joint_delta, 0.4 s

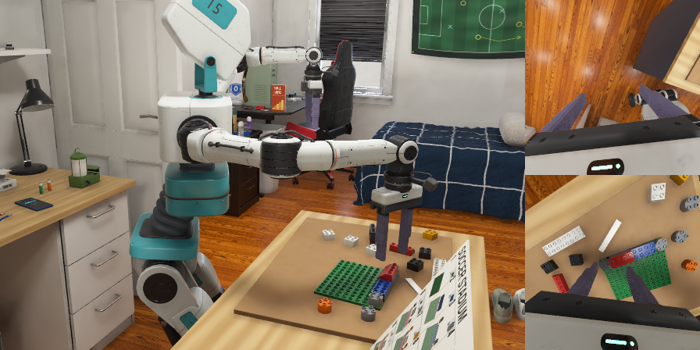R joints 98 57 -99 75 -85 89 -100, 526 -419 91, 0 0 -100, -89 -46 0, 66. L joints -34 132 37 79 124 -92 15, 478 402 267, 0 0 -100, 0 -100 0, 128. Torso joints 308. Base. Camera 87 -1510 610, 10 96 -28, 99 -10 1

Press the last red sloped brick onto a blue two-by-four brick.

R493453506475503501790494 B500500500
